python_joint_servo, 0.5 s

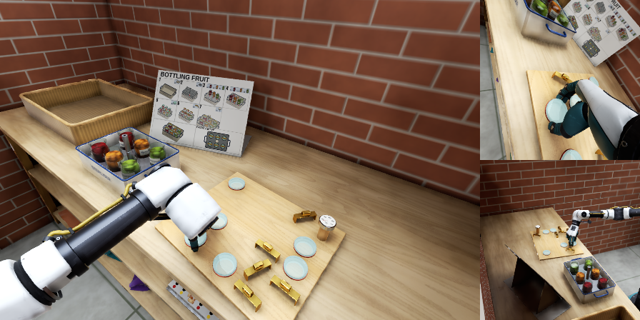R joints 25 64 64 85 -71 -49, 453 -625 32, 0 0 -100, 92 39 0, 49, tips 16 14 125, 23 79 125, 6 78 125, -10 40 59, -21 39 53. Torso joints 278. Base. Camera 112 -816 525, 80 20 -56, 27 -96 4
arm.servo_j([0.442, 1.110, 1.111, 1.486, -1.246, -0.860])
arm.gripper.move(0.049)
arm.move_thumb(0.016, 0.014, 0.125)
arm.move_index(0.023, 0.079, 0.125)
arm.move_middle(0.006, 0.078, 0.125)
arm.move_ring(-0.010, 0.040, 0.059)
arm.move_little(-0.021, 0.039, 0.053)
torso.move(0.278)
base.move(0.000, 0.000, 0.000)

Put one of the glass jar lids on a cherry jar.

arm.servo_j([0.495, 1.086, 1.359, 1.357, -1.318, -0.564])
arm.gripper.move(0.035)
arm.move_thumb(0.016, 0.030, 0.123)
arm.move_index(0.023, 0.071, 0.125)
arm.move_middle(0.006, 0.070, 0.123)
arm.move_ring(-0.010, 0.042, 0.056)
arm.move_little(-0.021, 0.040, 0.052)
